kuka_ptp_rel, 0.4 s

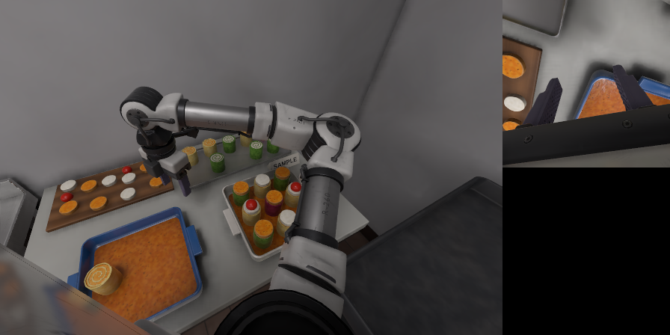R joints 5 100 -77 115 -74 97 -59, 487 346 98, -1 0 -100, -15 -99 0, 66. Torso joints 595. Base. Head 22 45. Camera 245 30 509, 66 26 -71, 37 -93 0

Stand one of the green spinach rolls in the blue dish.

PTP_REL {A1 3.80, A2 -1.28, A3 -1.63, A4 -11.20, A5 -3.38, A6 1.59, A7 -15.34}
